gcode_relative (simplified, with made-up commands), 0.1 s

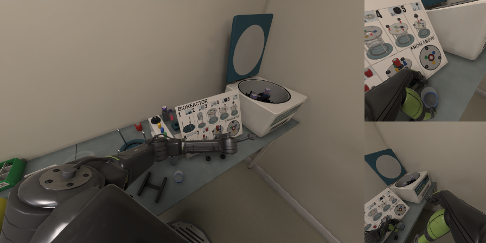R 420 -309 1140, 29 77 -58, 93 -36 -1, 96, tips 15 -12 123, 21 106 124, 4 106 125, -13 107 122, -28 104 102. L 585 1 843, 24 -35 -91, -82 -58 0, 59, tips 15 -10 125, 24 -84 126, 6 -83 125, -10 -40 66, -22 -39 59. Base. Head 30 44. Camera 94 38 1431, 63 36 -69, 50 -87 0

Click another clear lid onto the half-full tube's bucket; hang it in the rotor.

T2 G91 G1 X0.0 Y0.0 Z0.0 A0.0 B0.0 C0.0 S59.0
